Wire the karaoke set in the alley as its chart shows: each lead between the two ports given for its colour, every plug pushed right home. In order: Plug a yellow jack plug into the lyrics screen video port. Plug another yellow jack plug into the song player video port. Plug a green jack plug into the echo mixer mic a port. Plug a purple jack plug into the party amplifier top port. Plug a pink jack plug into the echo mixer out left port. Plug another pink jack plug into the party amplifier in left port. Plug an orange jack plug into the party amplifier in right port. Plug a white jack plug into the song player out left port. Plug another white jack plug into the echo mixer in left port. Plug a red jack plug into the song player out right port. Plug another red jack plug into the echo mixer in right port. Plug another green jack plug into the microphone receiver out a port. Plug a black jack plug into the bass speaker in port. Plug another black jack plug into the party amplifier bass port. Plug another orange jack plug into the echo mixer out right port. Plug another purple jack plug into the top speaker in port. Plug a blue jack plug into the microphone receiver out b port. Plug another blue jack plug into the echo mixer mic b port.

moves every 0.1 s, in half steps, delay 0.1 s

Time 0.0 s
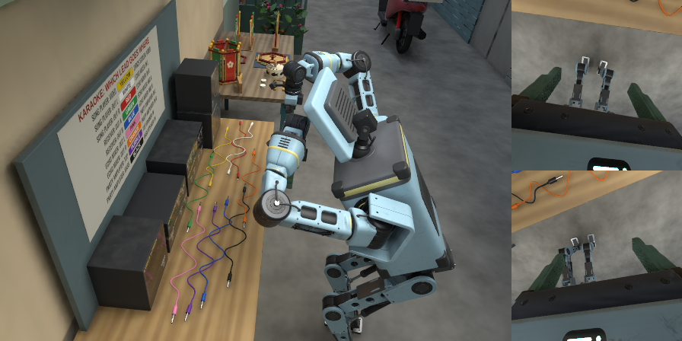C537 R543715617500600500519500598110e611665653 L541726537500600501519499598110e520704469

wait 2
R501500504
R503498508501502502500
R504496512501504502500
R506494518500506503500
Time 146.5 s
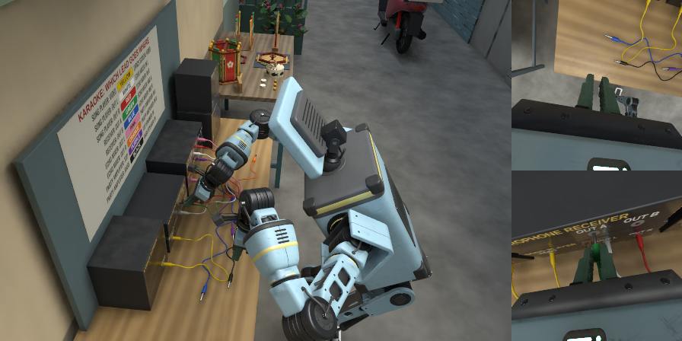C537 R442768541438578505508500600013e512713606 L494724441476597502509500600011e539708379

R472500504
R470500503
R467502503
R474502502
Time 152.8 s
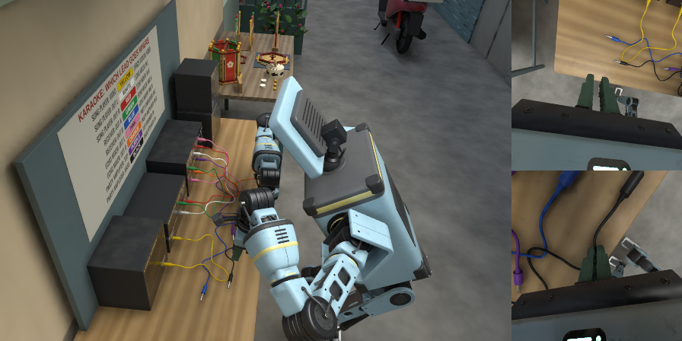C537 R517791554489598514578500562011e521726623 L494724441476597502509500600011e539708379

hold
R500500500
R498496501
R492478509
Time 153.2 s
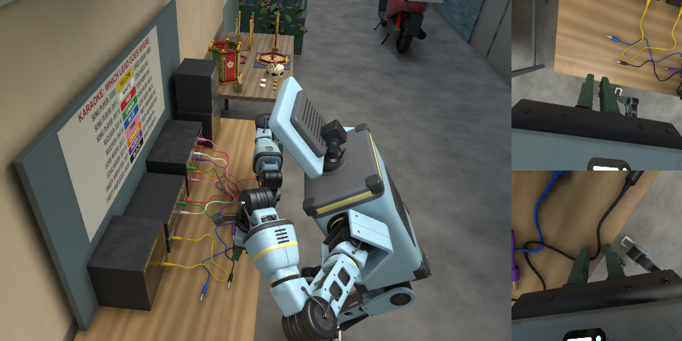C537 R518791553489598513578500563026e520726623 L494724441476597502509500600011e539708379

R485458517
R485450519
R485450517
R488448514
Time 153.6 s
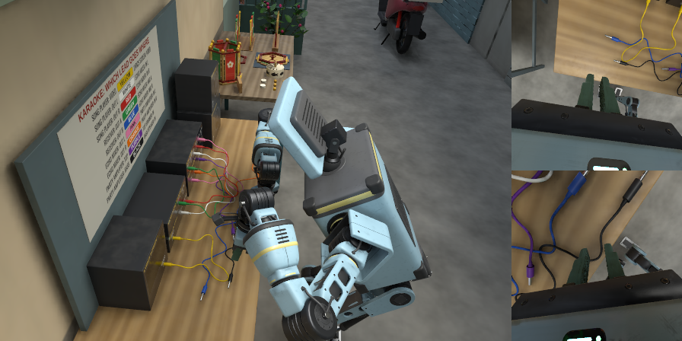C537 R514781557489599513578500563026e523720627 L494724441476597502509500600011e539708379

R490448510
R495468506
hold
hold
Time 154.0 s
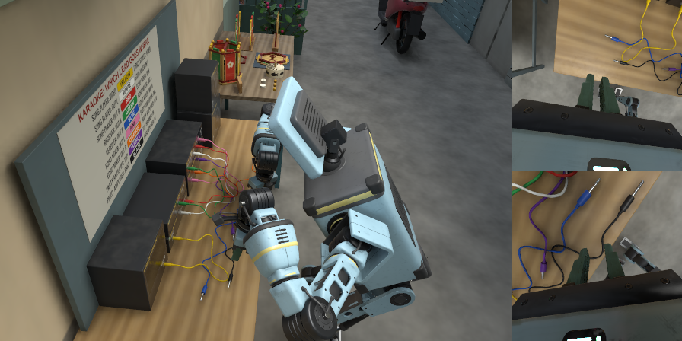C537 R513774559489598513578500563026e525716628 L494724441476597502509500600011e539708379

hold
hold
R504502515509508505508
R505504529519516511500e494482489
R504506535523516513500
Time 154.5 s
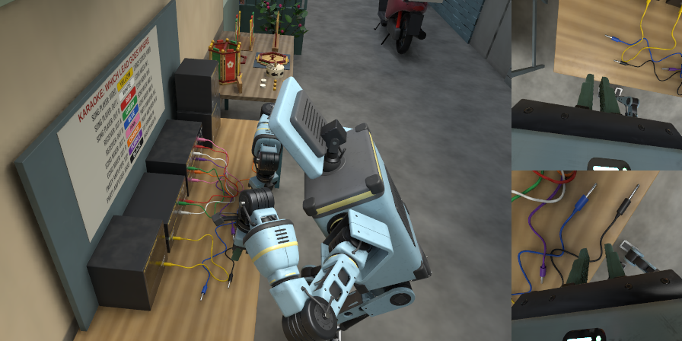C537 R514774562486597521582499558034e524715627 L494724441476597502509500600011e539708379

R507506535524516512500e489478486
R508506537521518511500e494466482
R507502535521518511500e493460478
R507502535523516510500e490474477
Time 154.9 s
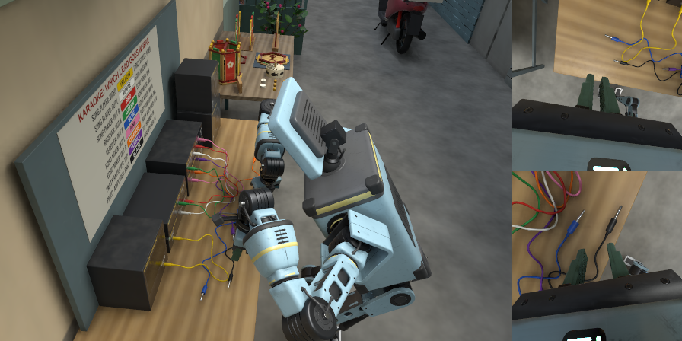C537 R515775570481590539589498546034e522708624 L494724441476597502509500600011e539708379

R508504534524516512500
R510506535523516513500e487512487
R507504532521516511500e490546497 Le500500500
R505502519512510506500e494550502
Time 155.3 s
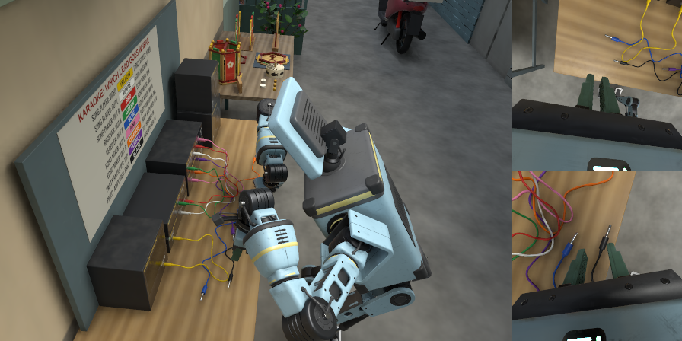C537 R517776577479580556594500535034e520712621 L494724441476597502509500600011e539708379

R501500507504504502500
hold
hold
R499532511
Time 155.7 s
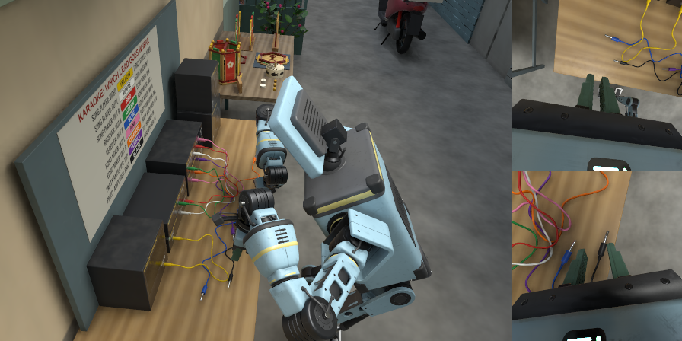C537 R517776578479579558594500533034e520714621 L494724441476597502509500600011e539708379

R499560521500502500500
R499558518500504500500
R499542508
R500532503
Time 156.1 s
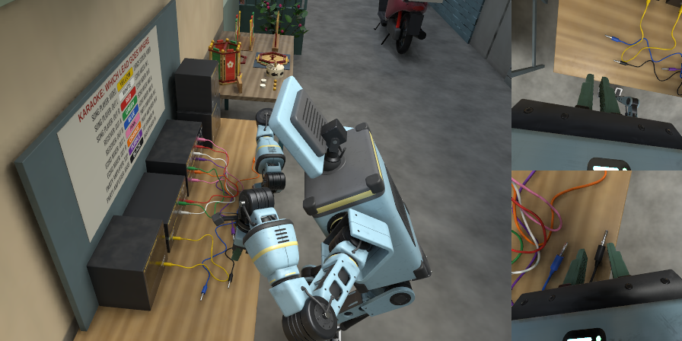C537 R517788582481579559595500532034e521722623 L494724441476597502509500600011e539708379

R500526500
R500516500
hold
R500508500499500498466
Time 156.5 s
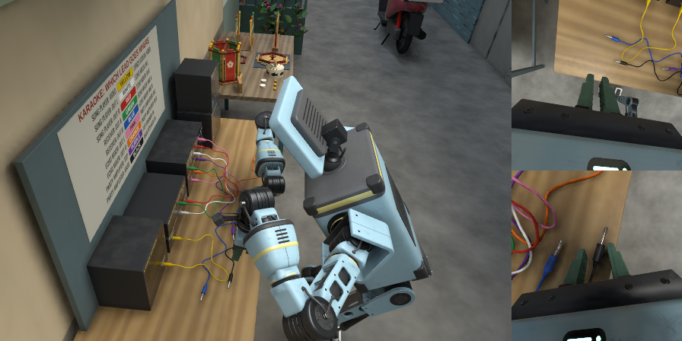C537 R517790582480578559595500532034e520724623 L494724441476597502509500600011e539708379

hold
hold
R501508502
hold
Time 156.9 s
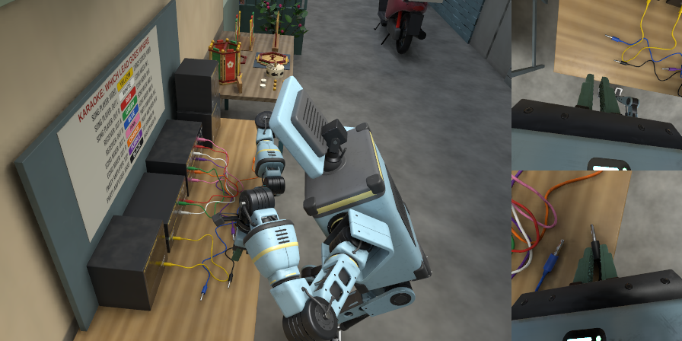C537 R517790582480578559595500532013e520724623 L494724441476597502509500600011e539708379

hold
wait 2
R497474502e500458500
R491440505498496501500e504412499
R473420511500484500500e521384507
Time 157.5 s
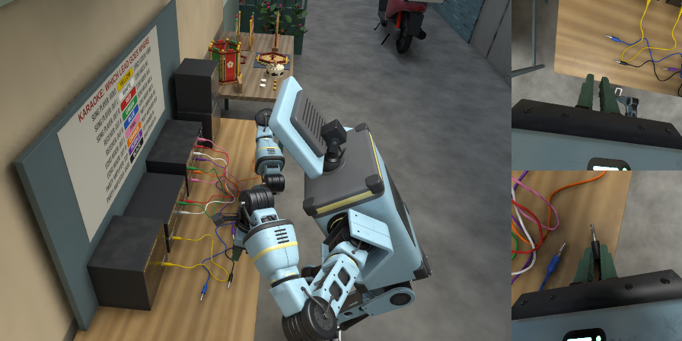C537 R515784582479579558594500533013e521715623 L494724442476597502509500600011e539708379

R455418517500470500500e540392519
R445424527500464500500e559420543
R441430535500466500500e566460560
R440438549500468500500e575490571
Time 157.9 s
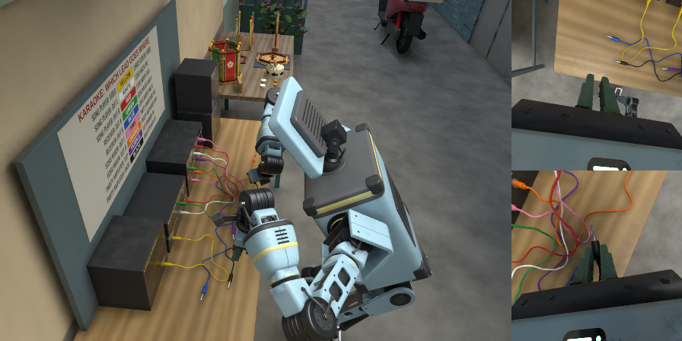C537 R504767588467579551584500555013e532697632 L494724441476597502509500600011e539708379

R441444561501470502500e581502572
R441448568501472502500
R444454571501472502500e579526560
R455462575501472502500e582538558
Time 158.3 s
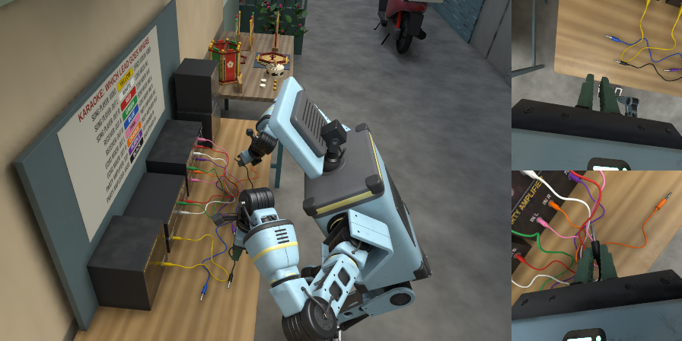C537 R491756602456579543570500572013e550700647 L494724441476597502509500600011e539708379

R468472583501472502500e586550552
R481480590501472502500e592558547
R492490597503472500500
R499496600503472500500
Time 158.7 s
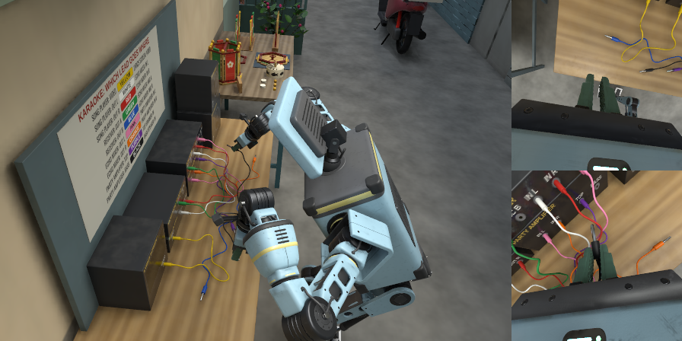C537 R486751622448579533553500585013e570711657 L494724441476597502509500600011e539708379

R500498598500472500500
R500498598500472500500
R500500598501472502500
R501510596501474502500
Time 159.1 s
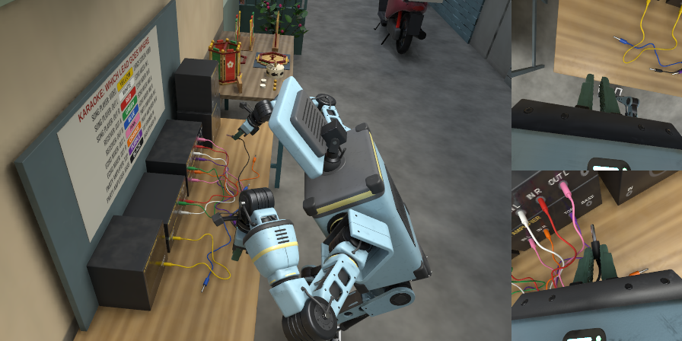C537 R486751644442579521534500594013e589721660 L494724441476597502509500600011e539708379

R498520592502476499500
R494538588502480499500
R492550582501482502500
R491558573501482502500
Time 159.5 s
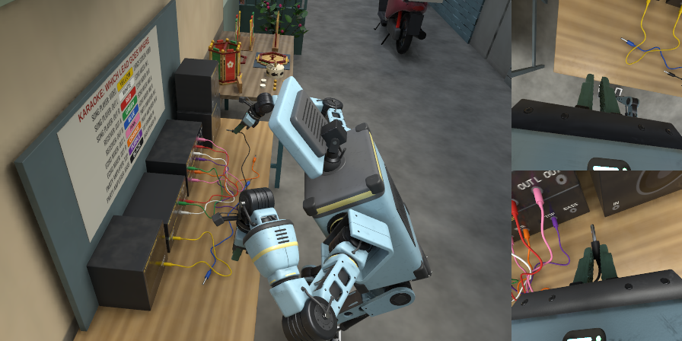C537 R484759663439579511518500598013e595724660 L494724441476597502509500600011e539708379

R488558563500484500500
R482556549500488500500
R481556535
R478552517503498500500
